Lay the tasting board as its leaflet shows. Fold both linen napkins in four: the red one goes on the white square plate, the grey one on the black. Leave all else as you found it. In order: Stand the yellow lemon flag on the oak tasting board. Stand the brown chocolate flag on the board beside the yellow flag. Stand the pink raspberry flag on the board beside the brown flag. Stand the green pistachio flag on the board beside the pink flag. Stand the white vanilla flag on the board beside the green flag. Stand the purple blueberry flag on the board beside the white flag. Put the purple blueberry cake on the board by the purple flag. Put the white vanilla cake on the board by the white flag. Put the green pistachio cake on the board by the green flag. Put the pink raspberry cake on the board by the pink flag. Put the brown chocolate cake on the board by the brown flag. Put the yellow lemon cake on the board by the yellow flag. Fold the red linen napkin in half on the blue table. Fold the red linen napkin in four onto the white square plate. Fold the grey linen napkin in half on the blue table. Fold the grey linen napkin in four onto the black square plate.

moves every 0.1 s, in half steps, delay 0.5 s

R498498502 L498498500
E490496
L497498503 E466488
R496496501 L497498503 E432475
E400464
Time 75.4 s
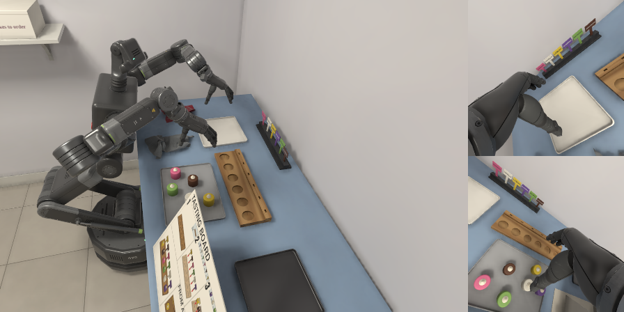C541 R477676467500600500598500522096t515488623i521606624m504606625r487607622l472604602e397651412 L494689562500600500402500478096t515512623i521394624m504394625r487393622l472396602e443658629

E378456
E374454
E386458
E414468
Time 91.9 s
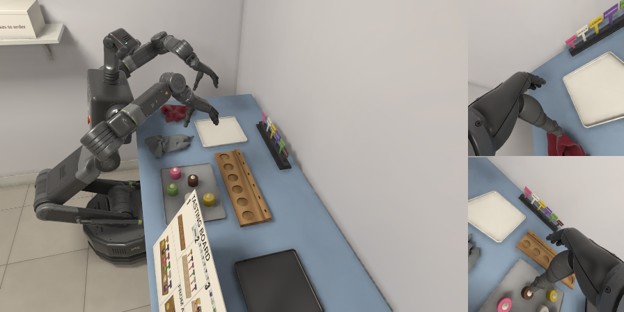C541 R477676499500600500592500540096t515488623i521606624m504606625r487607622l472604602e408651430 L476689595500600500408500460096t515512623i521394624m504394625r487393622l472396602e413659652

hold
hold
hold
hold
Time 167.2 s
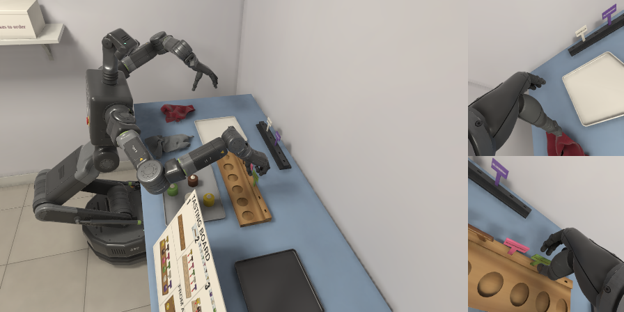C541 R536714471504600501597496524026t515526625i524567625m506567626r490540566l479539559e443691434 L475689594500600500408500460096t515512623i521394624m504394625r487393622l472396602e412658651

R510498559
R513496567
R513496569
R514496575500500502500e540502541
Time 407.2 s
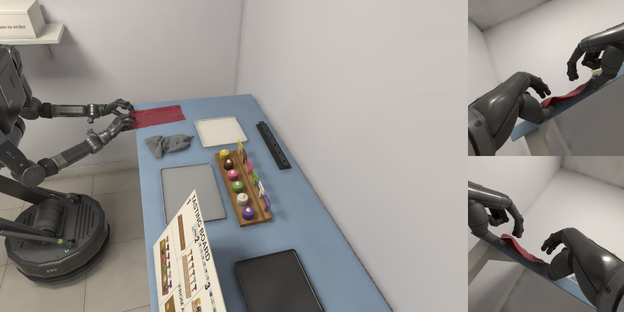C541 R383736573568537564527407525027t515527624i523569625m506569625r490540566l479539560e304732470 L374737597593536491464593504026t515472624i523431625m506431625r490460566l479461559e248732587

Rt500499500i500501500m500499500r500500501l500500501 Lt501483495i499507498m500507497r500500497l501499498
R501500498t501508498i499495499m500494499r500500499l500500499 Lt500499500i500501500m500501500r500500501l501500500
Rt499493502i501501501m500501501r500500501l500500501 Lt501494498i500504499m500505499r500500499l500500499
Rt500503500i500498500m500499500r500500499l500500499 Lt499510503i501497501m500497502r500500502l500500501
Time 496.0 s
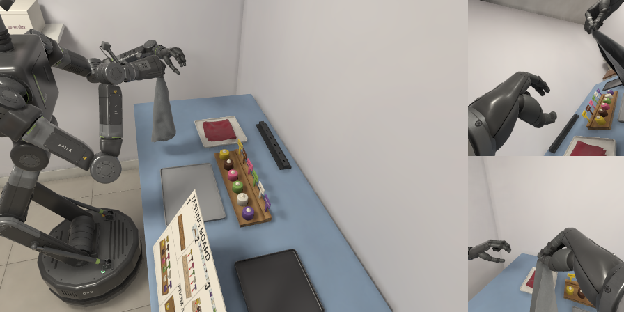C541 R436632518516562576585452521000t516545624i525548625m506548626r490543556l478542551e404680432 L447660583564554445459584535046t515484624i524423625m506422625r490460566l479461560e339678598

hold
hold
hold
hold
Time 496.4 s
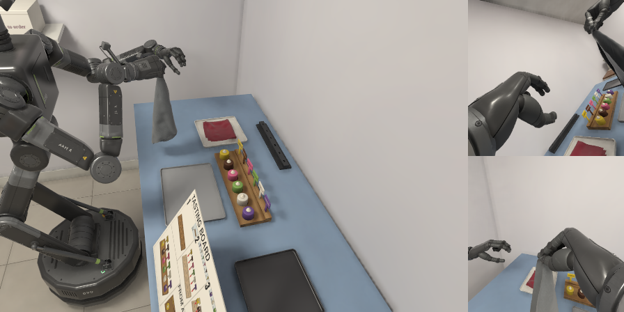C541 R436632518516562576585452521000t516545624i525548625m506548626r490543556l478542551e404680432 L447660583564554445459584535046t515484624i524423625m506422625r490460566l479461560e339678598

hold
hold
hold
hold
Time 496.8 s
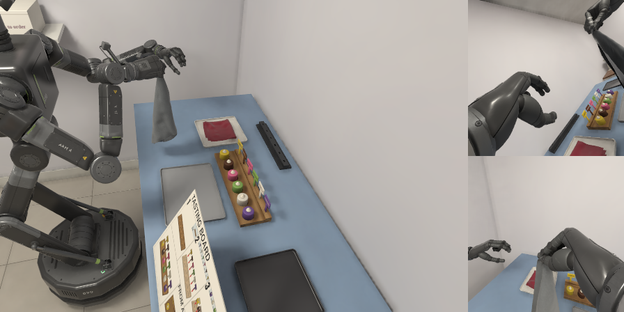C541 R436632518516562576585452521000t516545624i525548625m506548626r490543556l478542551e404680432 L447660583564554445459584535046t515484624i524423625m506422625r490460566l479461560e339678598

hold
L497500497
R499496497e507502505 L497506497e507518488
Re512504507 L499514497e513532480
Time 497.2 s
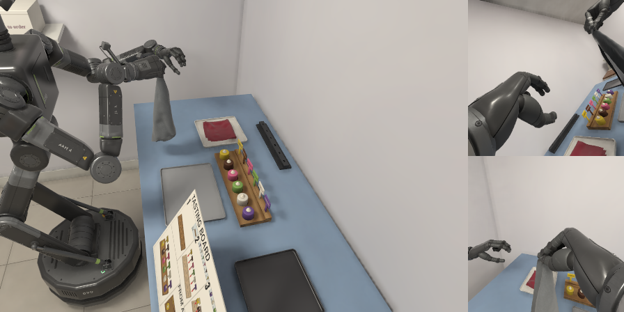C541 R436632518516562576585452521000t516545624i525548625m506548626r490543556l478542551e404680432 L447660583564554445459584535046t515484624i524423625m506422625r490460566l479461560e339678598

R497496497e517506512 L499522497e516540479
Re520506513 L499524497e514542482
Re523508517 L499532497e512548483
Re525508518 L499536497e513550486
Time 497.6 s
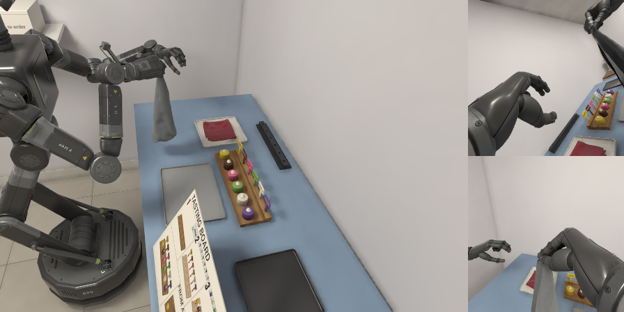C541 R436632518516562576585452521000t516545624i525548625m506548626r490543556l478542551e404680432 L447660583564554445459584535046t515484624i524423625m506422625r490460566l479461560e339678598

Re526508520 L498538499e512552488
Re528508521 L499540497e511554490
Re526508520 L499540497e509554489
Re526506520 L499538497e511552490
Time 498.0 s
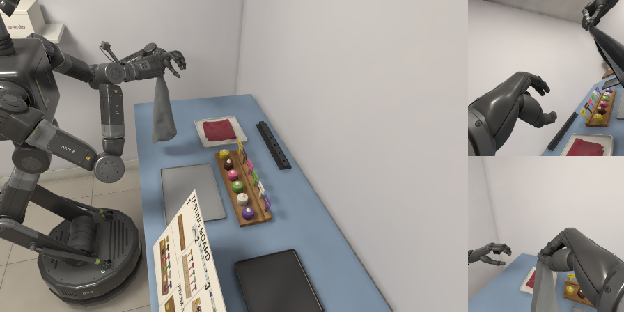C541 R436632518516562576585452521000t516545624i525548625m506548626r490543556l478542551e407681433 L447665583564554445459584535046t515484624i524423625m506422625r490460566l479461560e341686594

Re523506517 L497534497e508546492
R499498497e520506515 L497532497e508542492
Re518506514 L499526497e508538492
Re513504510 L499518497e510530493
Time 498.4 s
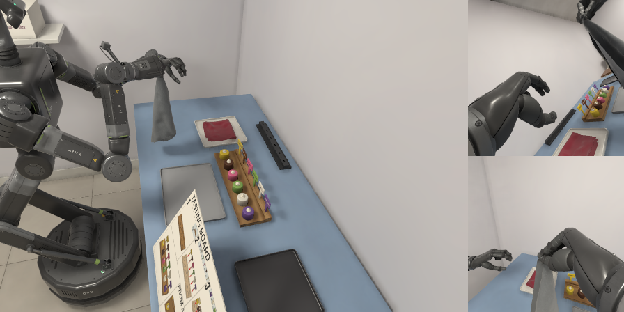C541 R436632518516562576585452521000t516545624i525548625m506548626r490543556l478542551e412683437 L447674583564554445459584535046t515484624i524423625m506422625r490460566l479461560e343697591

R499500497 L499512497e507522494
L497504497e505512493
Le504506495
hold
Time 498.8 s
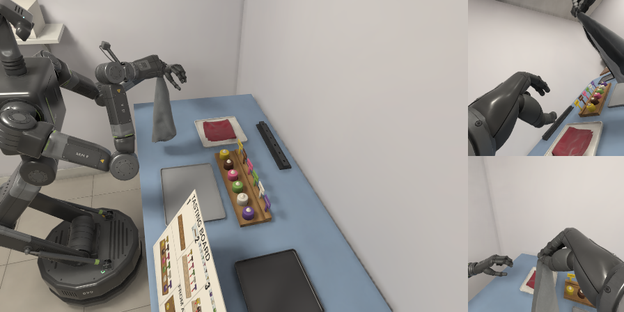C541 R436632518516562576585452521000t516545624i525548625m506548626r490543556l478542551e417684441 L447682583564554445459584535046t515484624i524423625m506422625r490460566l479461560e345707589

hold
hold
hold
L495498491498498505500t500495500i500504500m500505500
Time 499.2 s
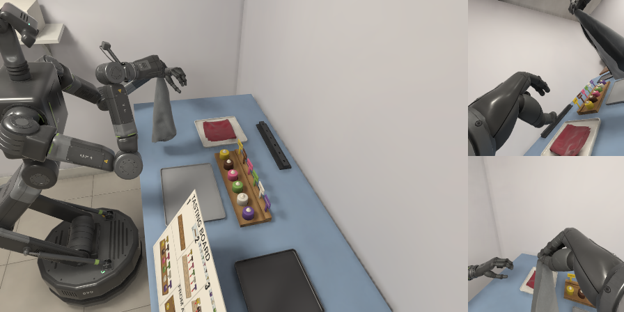C541 R436632518516562577585452521000t516545624i525548625m506548626r490543556l478542551e420685443 L447685583564554445459584535046t515484624i524423625m506422625r490460566l479461560e347712588

R498498495 L491498485495498511500
L488500482492496514500t500495500i500504500m500505500
L488500482491496516500t500496499m500502499
L487500479489496519500t501486497i499507499m500507498r500500498l500500498
L487498479489496519500t500498500i500501500m500502500r500500499l500501500
L486500476490496522500t500490498i500505499m500506499r500500498l500500499
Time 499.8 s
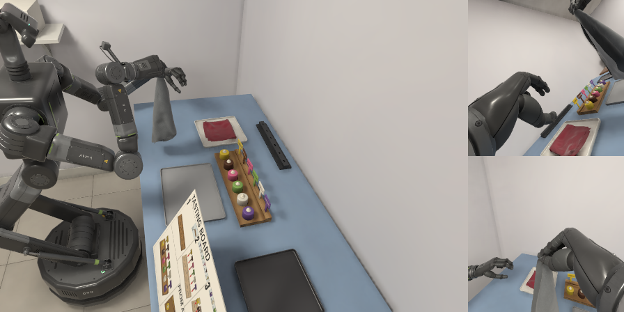C541 R436632518516562577585452521000t516545624i525548625m506548626r490543556l478542551e420685443 L446685583563554445458584534044t515483624i524424625m506424625r490460566l479461560e346712588

L485500474488496523500t499507502i501498501m500497501r500500501l500500501
L483500473488494523500t499507501
L483502473487494525500
L484500471487496525500
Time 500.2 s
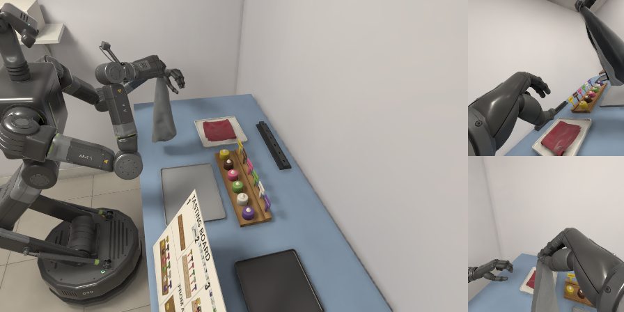C541 R436632518516562577585452521000t516545624i525548625m506548626r490543556l478542551e420685442 L444685579558558443448581528029t516474623i523429625m506430624r490460566l479461559e343713588

L484502471486496527500
L484502471486494527500
L483502469485494528500
L483502469484492526500
